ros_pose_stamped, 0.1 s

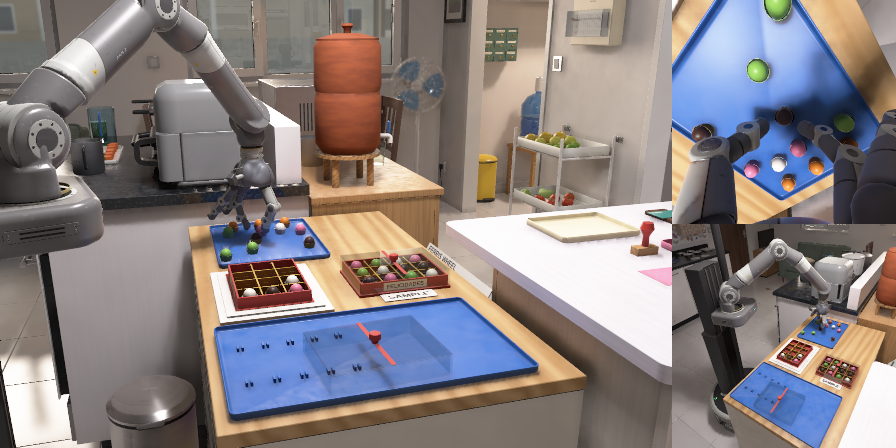R 599 287 62, 0 -1 -100, -50 87 -1, 38, tips 0 -32 176, 30 125 157, 0 29 178, -30 125 157. Base. Camera -8 -1214 535, 47 83 -29, 87 -50 -1
pose: {position: {x: 0.5986, y: 0.2867, z: 0.0617}, orientation: {x: 0.259, y: -0.966, z: 0.006, w: 0.001}}
gripper: {position: 0.0381}
thumb: {thumb_x: 0.0000, thumb_y: -0.0320, thumb_z: 0.1759}
index: {index_x: 0.0303, index_y: 0.1246, index_z: 0.1571}
middle: {middle_x: 0.0000, middle_y: 0.0294, middle_z: 0.1781}
ring: {ring_x: -0.0303, ring_y: 0.1246, ring_z: 0.1571}
base: {forward: 0.0000, left: 0.0000, turn_left: 0.000}

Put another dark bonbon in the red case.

pose: {position: {x: 0.5993, y: 0.2876, z: 0.0616}, orientation: {x: 0.259, y: -0.966, z: 0.004, w: -0.001}}
gripper: {position: 0.0380}
thumb: {thumb_x: 0.0000, thumb_y: -0.0319, thumb_z: 0.1760}
index: {index_x: 0.0303, index_y: 0.1248, index_z: 0.1566}
middle: {middle_x: 0.0000, middle_y: 0.0295, middle_z: 0.1780}
ring: {ring_x: -0.0303, ring_y: 0.1248, ring_z: 0.1566}
